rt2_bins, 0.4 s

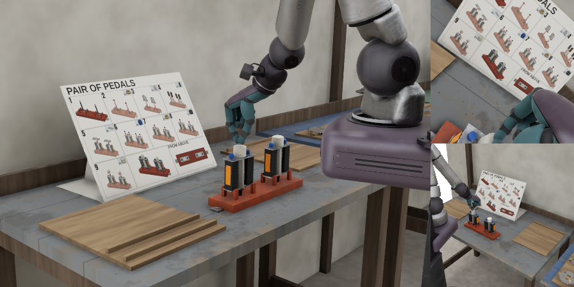R 390 -77 958, 0 1 -100, 95 -31 0, 0, tips 15 41 122, 17 52 123, 6 44 72, -10 40 64, -21 39 58. Base. Camera -82 1117 1261, 40 -89 -24, -91 -41 1

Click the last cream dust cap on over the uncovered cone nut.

0 128 128 125 128 128 128 250 128 125 129 127 132 129 128 128 130 128 128 130 128 128 130 128 128 128
